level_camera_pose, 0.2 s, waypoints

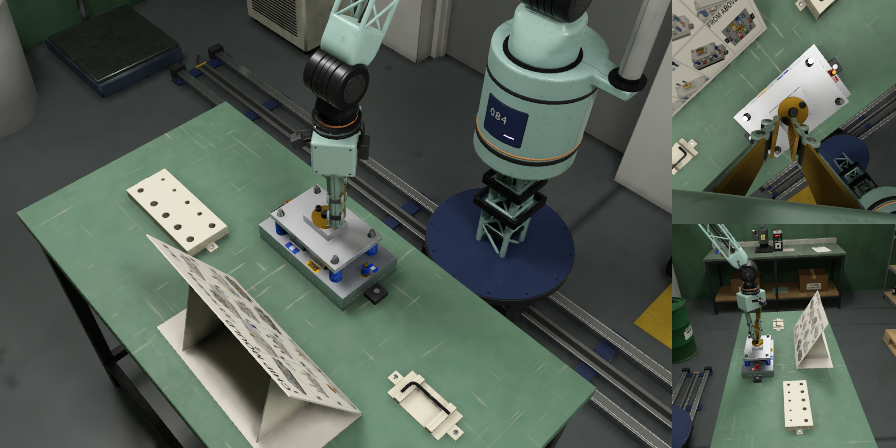R -10 1045 956, -1 100 0, 11 0 99, 18. Base. Camera 1198, -1 75 66, 100 1 0
R497761489499600500511500599018 B500500500

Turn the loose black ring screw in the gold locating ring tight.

R497761488500600500526500596000
